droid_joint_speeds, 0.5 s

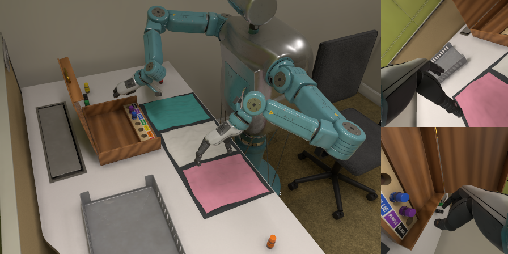R joints 111 22 -113 98 -134 92 -116, 606 -192 124, 7 -65 -76, 100 8 2, 21, tips 15 22 124, 15 73 126, 6 43 74. L joints 29 86 -2 135 70 -77 46, 447 350 201, 0 0 -100, -100 0 0, 96, tips 15 12 123, 21 -106 124, 4 -106 125. Torso joints 200. Base. Camera 865 978 955, -35 -68 -65, -91 42 5

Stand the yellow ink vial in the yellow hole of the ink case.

[-0.02, 0.56, 0.13, -0.15, 0.09, -0.57, -0.12, 0.78, 0.000, 0.000, 0.000, 0.000, 0.000, 0.000, 0.000, 0.000, 0.000, -0.02, 0.01, 0.02, 0.00, 0.00, 0.01, 0.00, 0.00, 0.000, 0.000, 0.000, 0.000, 0.000, 0.000, 0.000, 0.000, 0.000, 0.000, 0.000, 0.000, 0.000]
